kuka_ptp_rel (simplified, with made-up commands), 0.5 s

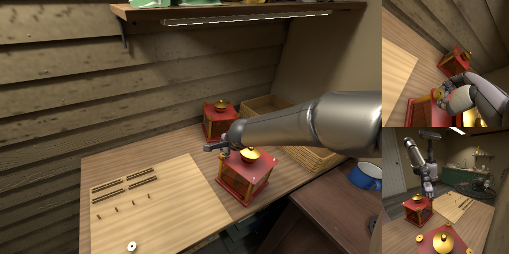R joints 151 12 13 108 -70 -20 65, 546 -132 154, 0 -1 -100, 100 -5 0, 11, tips 9 27 103, 20 54 105, 5 47 103, -8 36 47. Torso joints 737. Base. Camera 137 -7 594, 79 -2 -61, -2 -100 0

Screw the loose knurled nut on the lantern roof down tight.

PTP_REL {A1 0.26, A2 -4.39, A3 -1.02, A4 -0.44, A5 2.39, A6 -1.83, A7 6.37}
GRIP(0.3)
SET_thumb({thumb_x 0.1, thumb_y 1.0, thumb_z 0.0})
SET_middle({middle_x 0.2, middle_y 1.2, middle_z 1.7})
